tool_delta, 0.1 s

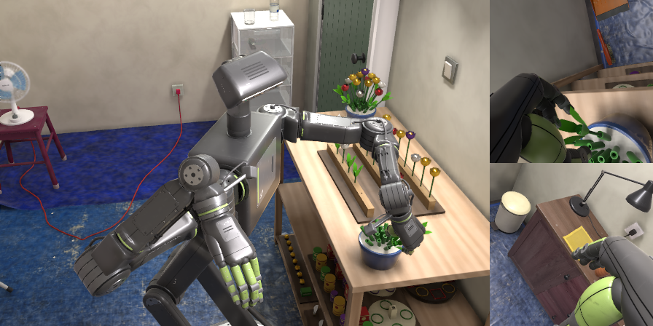R -23 716 717, -1 100 0, 57 0 -82, 96, tips 15 -12 123, 21 106 124, 4 106 125, -13 107 122, -28 104 102. L 420 979 1120, -4 76 65, -67 -50 55, 29, tips 15 -16 124, 15 -77 126, 6 -43 75, -10 -40 66, -21 -39 60. Base. Camera 1149, -1 53 85, 100 2 0

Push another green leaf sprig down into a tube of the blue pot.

R500500500t500500500 L500500507500500500499t501501500i500499500m500499500r500500500l500500500 B500500500
